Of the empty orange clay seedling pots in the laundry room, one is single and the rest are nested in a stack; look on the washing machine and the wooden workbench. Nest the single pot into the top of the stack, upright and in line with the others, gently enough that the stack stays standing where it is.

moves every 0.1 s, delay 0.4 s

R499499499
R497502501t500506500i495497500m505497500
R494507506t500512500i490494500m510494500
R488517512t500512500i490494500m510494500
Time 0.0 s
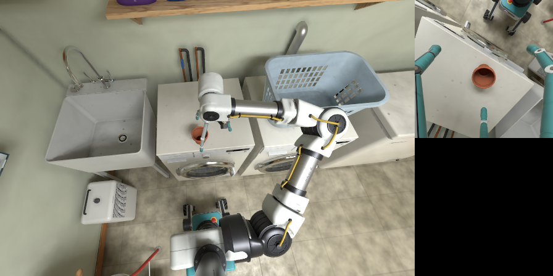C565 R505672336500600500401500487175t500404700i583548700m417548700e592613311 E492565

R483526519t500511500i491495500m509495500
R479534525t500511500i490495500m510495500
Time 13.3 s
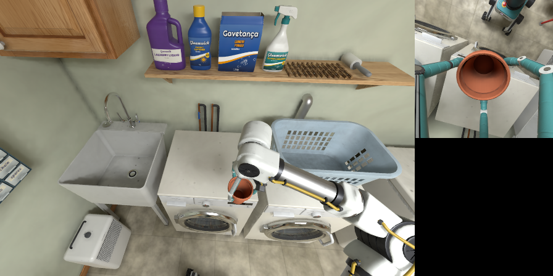C547 R534653321501600500402500522084t500451699i542524699m459524699e602607275 E513547

Ri488492498 B457461435
Rt500509499m511493499 B462465442
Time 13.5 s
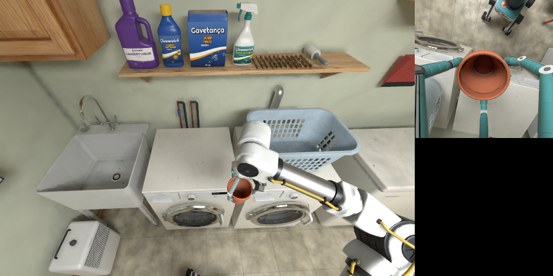C547 R533653321500600500402500522084t500451699i541524699m459524699e603607271 E513547

Ri489493498 B468470451
Ri489493499m511494499 B474476461
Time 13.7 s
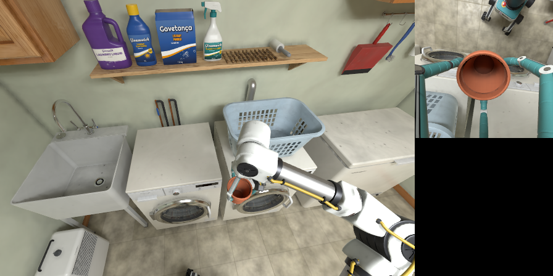C547 R532653322500600500402500522083t500451699i541524699m459523699e599607277 E513547

B482483472
Ri489492499 B490491484
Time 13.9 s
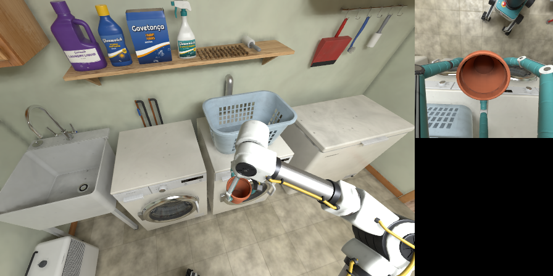C547 R531653322500600501402500522083t500451699i541524699m459523699e598607277 E513547

B497495493
B499491490
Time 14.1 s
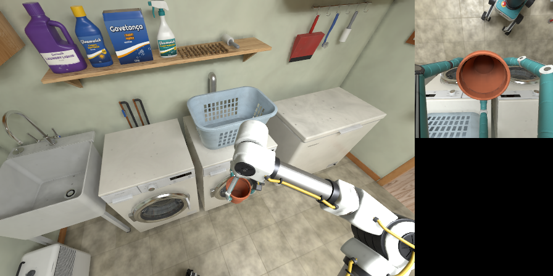C547 R531653322500600501402500522084t500451699i541524699m459523699e598607276 E513547

B498481479
B496468467
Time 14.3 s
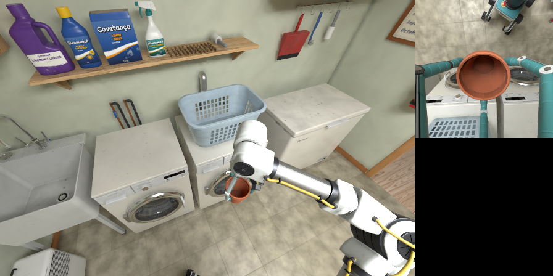C547 R530653323500600501402500522084t500451699i542524699m459524699e598607275 E513547

B494457456
B492449446
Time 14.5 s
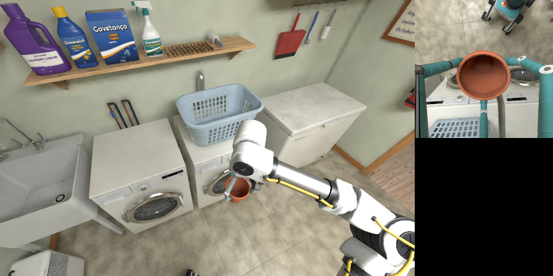C547 R530653322501600500402501522084t500451699i542523699m459524699e600606273 E513547

B490445439
B488441434
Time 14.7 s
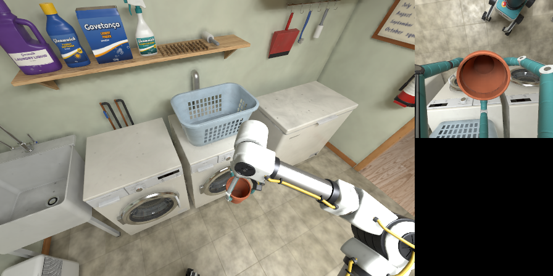C547 R534653321502600500402502522084t500451699i542523699m459524699e605607272 E513547

B487439430
B487438429
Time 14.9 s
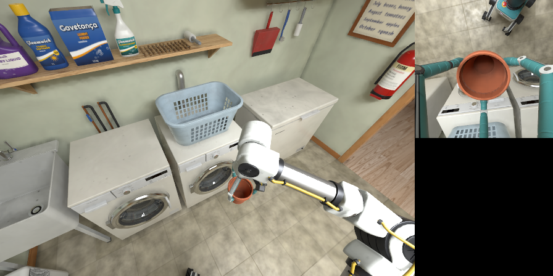C547 R535653321501600500402501522084t500451699i542523699m459524699e605607272 E513547

B487438430
B488441434
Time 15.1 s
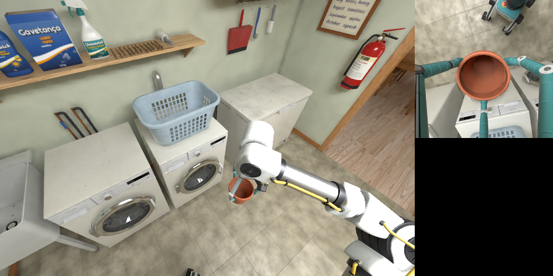C547 R535653321500600500402500522084t500451699i542523699m459524699e602607273 E513547

B490446440
Ri488493499m510492499 B491453447
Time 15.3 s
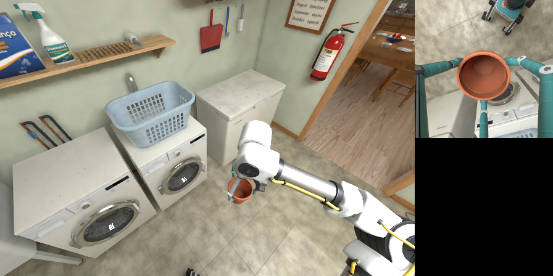C547 R533653321500600500402500522084t500451699i542523699m459524699e600607274 E513547

B493461456
B495470467
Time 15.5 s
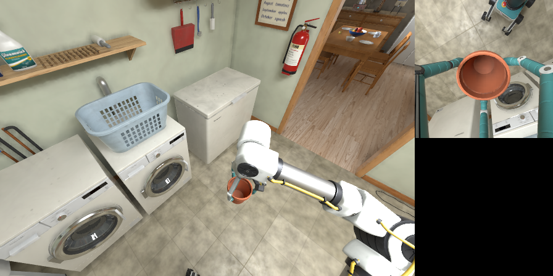C547 R533653321500600500402500522084t500451699i542523699m459524699e599607274 E513547

B497481479
B499492490
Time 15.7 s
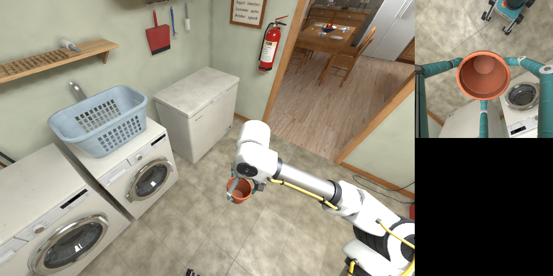C547 R532653322500600501402500522084t500451699i542523699m459524699e598607275 E513547

B501494493
B502487485
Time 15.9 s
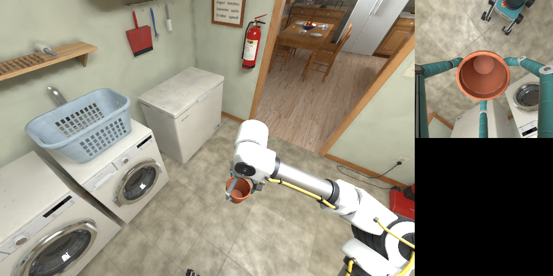C547 R530653322500600501402500522084t500451699i541524699m458523699e597607275 E513547

B503475473
Rm511494499 B504463461
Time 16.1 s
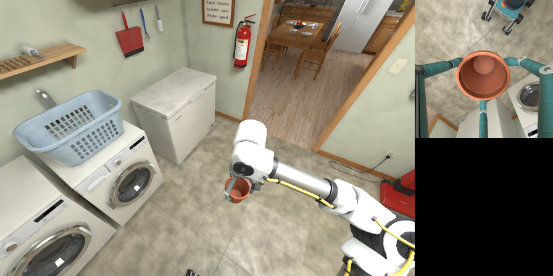C547 R529653322500600501402500522084t500451699i541524699m458523699e597606274 E513547

B505453451
B506447442
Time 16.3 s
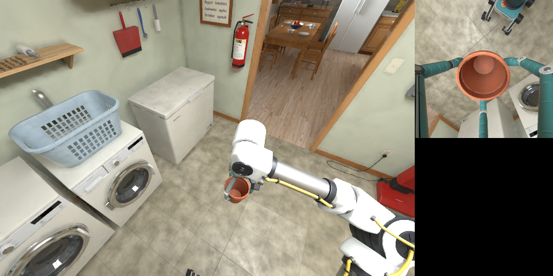C547 R530653322501600500402501522084t500451699i541524699m458523699e600606273 E513547

B506442435
B505439430
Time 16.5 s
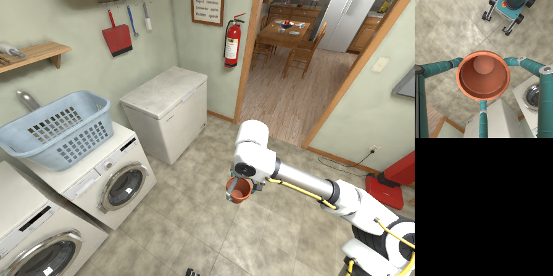C547 R534653321502600500402502522084t500451699i541524699m458523699e605607272 E513547

B505437427
B505436426
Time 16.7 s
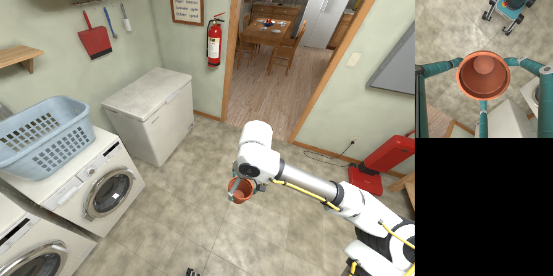C547 R535653321501600500402501522084t500451699i541524699m458523699e604607272 E513547

B506436427
B505438431
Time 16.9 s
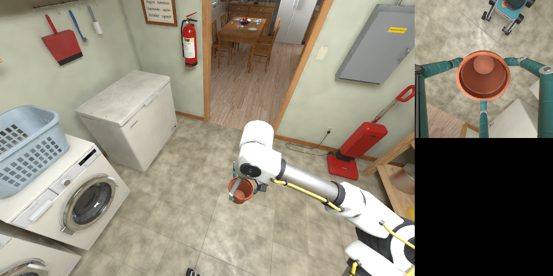C547 R535653321500600500402500522084t500451699i541524699m458523699e602607272 E513547

B505443436
B505449443
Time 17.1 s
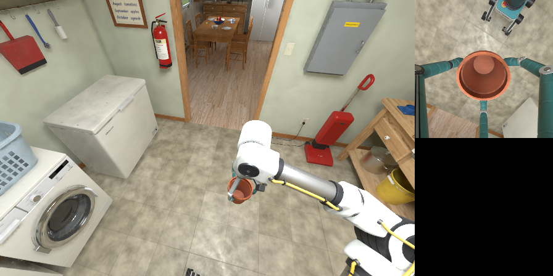C547 R533653321501600500402500522084t500451699i541524699m458523699e600607274 E513547

B505457451
Ri490492499m511494499 B504466462
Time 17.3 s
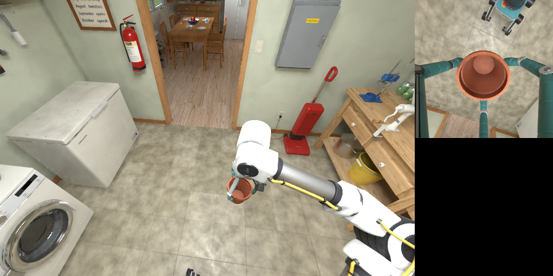C547 R533653321500600500402500522084t500451699i541524699m458523699e604607270 E513547

B502477473
B501487485
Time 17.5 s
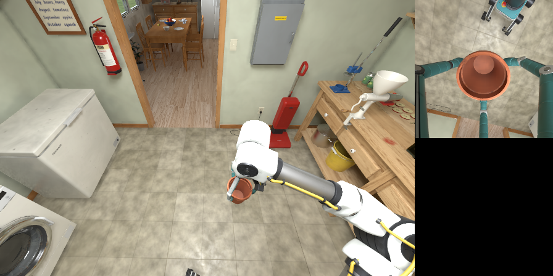C547 R532653322500600500402500522084t500451699i541524699m458523699e598607274 E513547

B502495493
B507494490
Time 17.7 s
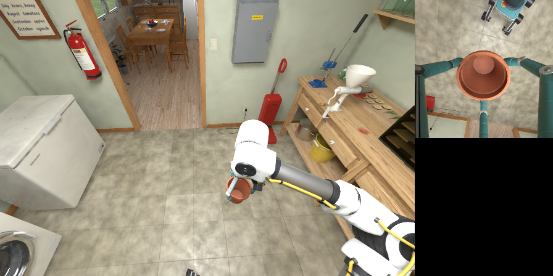C547 R531653322500600500402500522084t500451699i541524699m458523699e597607274 E513547

B515487479
B523477467
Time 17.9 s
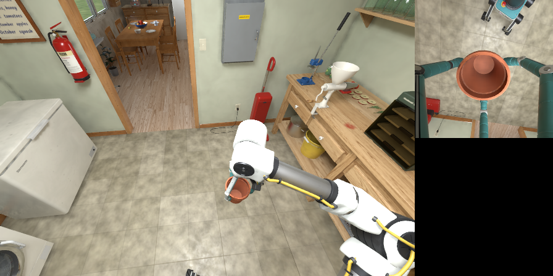C547 R529653322500600500402500522084t500451699i542523699m459524699e597606274 E513547

B529469456
B534463446
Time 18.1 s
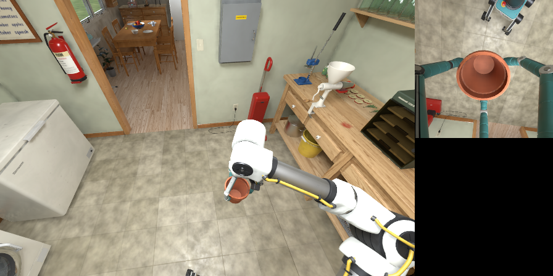C547 R530653322501600500402501522084t500451699i542523699m459524699e599606273 E513547

B539459439
B543456433
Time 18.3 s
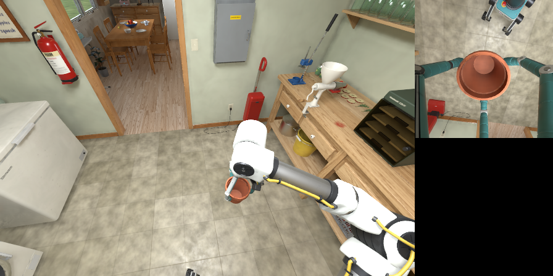C547 R533653322502600500402502522084t500451699i542523699m459524699e603606272 E513547

B545454429
B545454428
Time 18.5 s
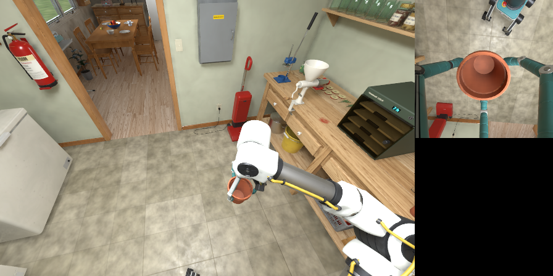C547 R534653321501600500402501522084t500451699i542523699m459524699e604607271 E513547

B544454430
B542456433
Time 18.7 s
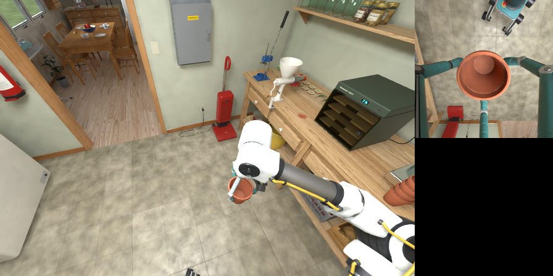C547 R534653321501600500402501522084t500451699i542523699m459524699e602607271 E513547

B539459438
Rt501508500i489494499m510493499 B534464445
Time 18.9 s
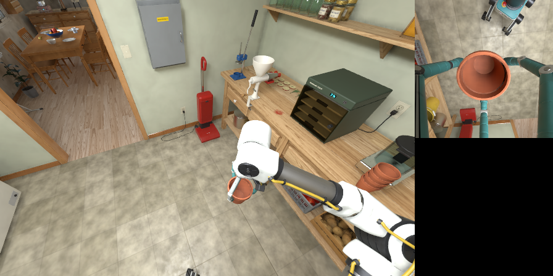C547 R534653321501600500402501522084t500451699i542523699m459524699e601607271 E513547

B529470455
B523478465
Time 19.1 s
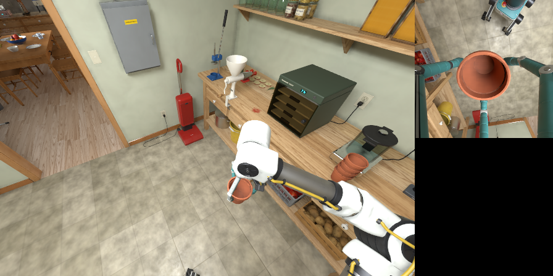C547 R533653321501600500402500522084t500451699i542523699m459524699e600607271 E513547

Rt501510499i488492498m512493499 B515486476
Rt501511499i487492498m513493499 B507493488
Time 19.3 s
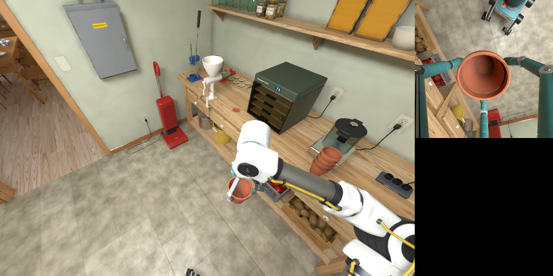C547 R533653321500600500402500522084t500451699i542523699m459524699e600607271 E513547

B505498494
Rt501510499m512493498 B511499488
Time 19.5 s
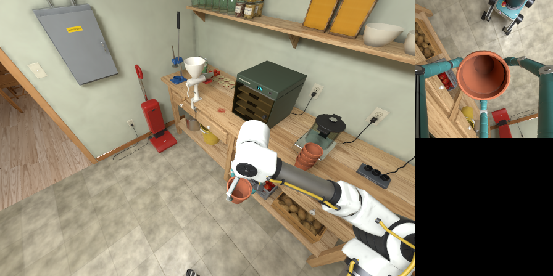C547 R531653321500600500402500522084t500451699i542524699m459523699e599607272 E513547

Rt501509500i489493499m511493499 B522497475
Rt501508500m510493499 B533494463
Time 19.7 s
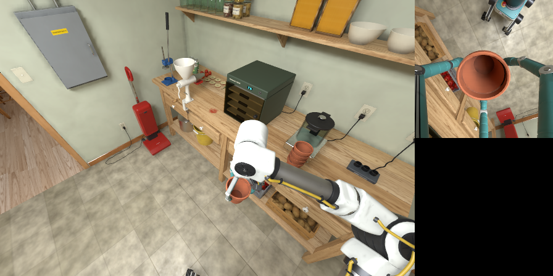C547 R530653322500600500402500522083t500451699i541523699m459523699e599606272 E513547

Ri490494499m509494499 B543492454
Rt501509499i489493499m511494499 B551490445
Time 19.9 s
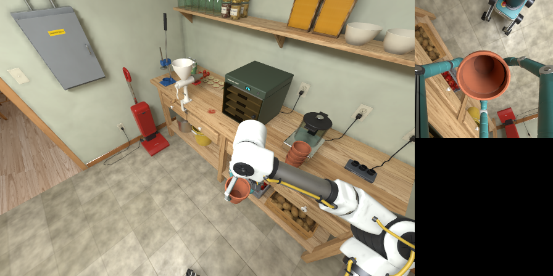C547 R530653322501600501402501522083t500451699i541523699m459523699e600606273 E513547

Rt501511499i488492499m512493499 B557489437
Ri487492498m513493498 B561489432
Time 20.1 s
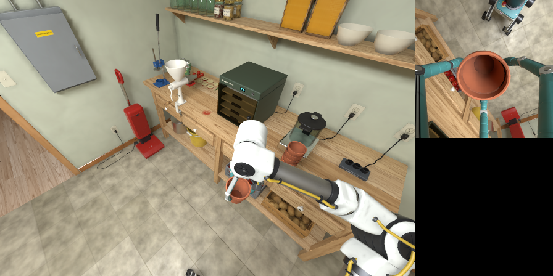C547 R532653322501600501402501522083t500451700i541523699m459523699e602607272 E513547

Rt501510499m512493499 B563489429
Rt501509499i488493499m511493499 B564488428
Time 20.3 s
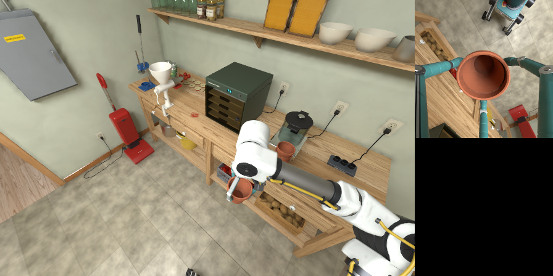C547 R533653322501600500402501522084t500451700i541523699m458523699e603607271 E513547

Rt501508499i489493499m510493499 B564488429
Rm510494499 B561488433
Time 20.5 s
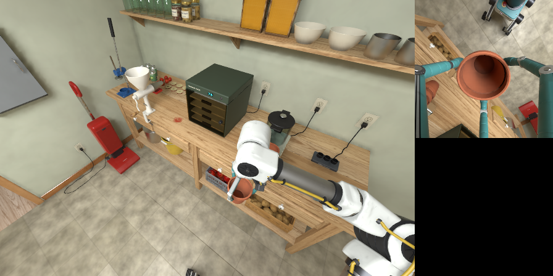C547 R533653322501600500402501522083t500451700i541523699m459523699e602607270 E513547

Ri490493499 B556489438
Ri489493499 B550491444
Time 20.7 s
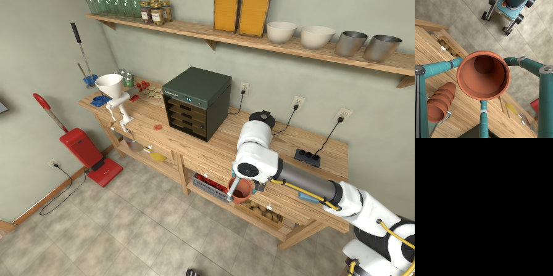C547 R533653321501600500402500522083t500451700i541523699m459523699e602607270 E513547

B542493453
B533495464
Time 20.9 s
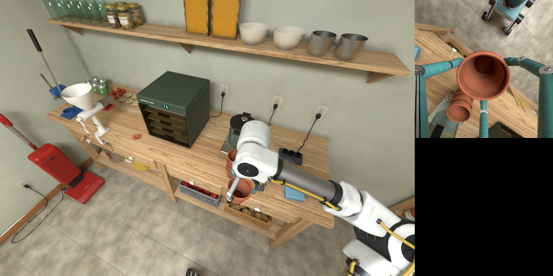C547 R533653321501600500402500522084t500451699i541524699m458523699e602607270 E513547

B522497475
B512498486
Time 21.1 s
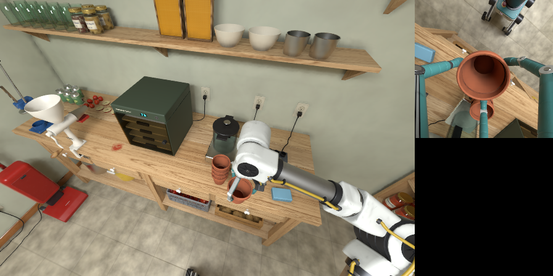C547 R533653321500600500402500522084t500451699i541523699m458523699e602607270 E513547

hold
hold
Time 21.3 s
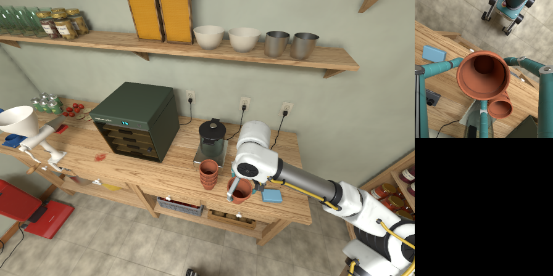C547 R532653321500600500402500522084t500451699i541523699m458523699e602607270 E513547

hold
hold
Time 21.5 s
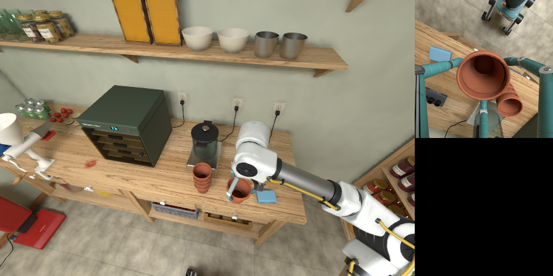C547 R532653321500600500402500522084t500451699i541523699m458523699e602607270 E513547

hold
hold
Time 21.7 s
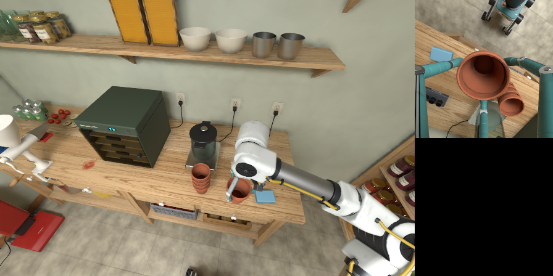C547 R532653321500600500402500522084t500451699i541523699m458523699e602607271 E513547

hold
hold
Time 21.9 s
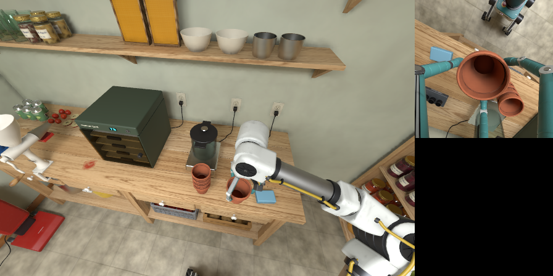C547 R532653322501600500402501522084t500451699i541523699m458523699e603607271 E513547

R492499505
R484499512
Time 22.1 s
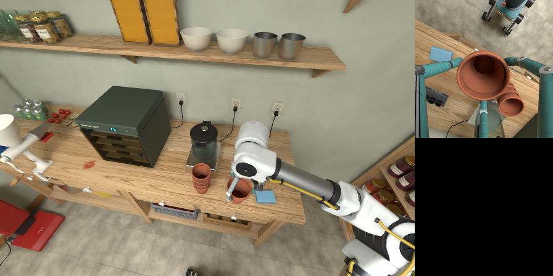C547 R532653322501600500402501522084t500451699i541523699m458523699e603607271 E513547

R472500523
R462500532
R455501538501500499500e454498529
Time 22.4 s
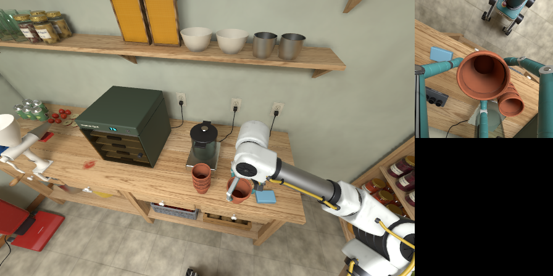C547 R532653322501600500402501522084t500451699i541523699m458523699e603607271 E513547

R452501541e449498528
R451501542e445500527
